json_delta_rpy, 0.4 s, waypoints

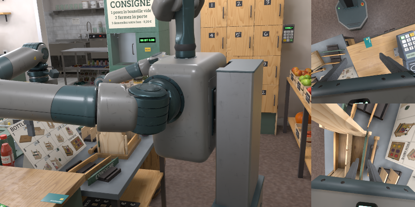R 702 -463 129, 0 0 -100, 98 19 0, 34. L 544 119 360, 0 0 -100, 0 100 0, 128. Base. Camera -265 891 724, 42 -87 -28, -91 -42 -5

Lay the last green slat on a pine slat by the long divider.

{"right": {"position": {"x": 18.1, "y": 75.0, "z": 54.3}, "rotation": {"roll": 0.1, "pitch": 0.2, "yaw": -3.2}}, "left": {"position": {"x": -0.3, "y": 0.2, "z": -0.1}, "rotation": {"roll": -0.1, "pitch": 0.0, "yaw": 0.0}}, "base": {"forward": 0.1, "left": 0.1, "turn_left": 0.0}}
